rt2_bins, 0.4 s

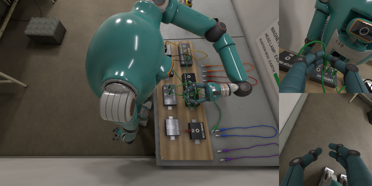R -128 -315 360, -67 7 -74, -38 82 43, 17, tips 0 -18 145, 12 16 146, -12 16 146. L 291 -67 959, -93 -27 -24, -34 87 35, 5, tips 0 10 145, 12 -10 146, -12 -13 146. Base. Camera 161 -339 1580, -14 34 -93, 96 26 -5

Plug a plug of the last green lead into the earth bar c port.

0 128 128 128 128 128 128 221 128 128 128 128 128 128 128 128 128 123 128 125 113 129 124 255 128 128 128 128 128 128 128 128 128 128 128 128
